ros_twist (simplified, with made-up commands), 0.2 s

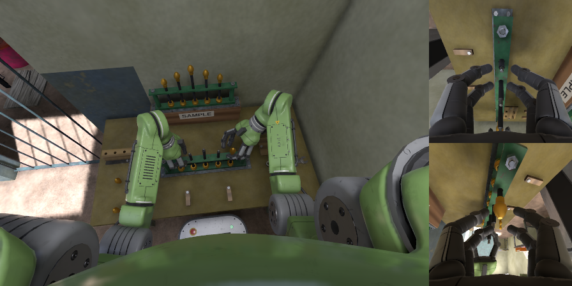R 386 -100 187, -17 54 -82, -95 -30 -1, 41, tips 18 -27 146, 18 30 146, -18 20 145, -18 -21 145. L 390 94 157, 0 -15 -99, 100 -1 0, 31, tips 18 25 146, 18 -22 146, -18 -20 146, -18 20 146. Base. Camera 93 -7 880, 43 -5 -90, -11 -99 0

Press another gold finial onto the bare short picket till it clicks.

right_twist: {linear: {x: 0.007, y: -0.027, z: 0.088}, angular: {x: -0.14, y: -0.02, z: 0.00}}
right_gripper: {position: 0.042}
right_thumb: {thumb_x: 0.000, thumb_y: 0.000, thumb_z: 0.000}
right_index: {index_x: 0.000, index_y: -0.016, index_z: -0.003}
right_middle: {middle_x: 0.000, middle_y: 0.006, middle_z: 0.000}
right_ring: {ring_x: 0.000, ring_y: -0.005, ring_z: 0.000}
left_twist: {linear: {x: 0.011, y: 0.110, z: 0.022}, angular: {x: -0.09, y: 0.01, z: -0.07}}
left_gripper: {position: 0.057}
left_thumb: {thumb_x: 0.000, thumb_y: 0.030, thumb_z: 0.000}
left_index: {index_x: 0.000, index_y: -0.034, index_z: 0.000}
left_middle: {middle_x: 0.000, middle_y: -0.037, middle_z: 0.001}
left_ring: {ring_x: 0.000, ring_y: 0.039, ring_z: 0.000}
cmd_vel: {linear: {x: 0.000, y: 0.000}, angular: {z: 0.00}}
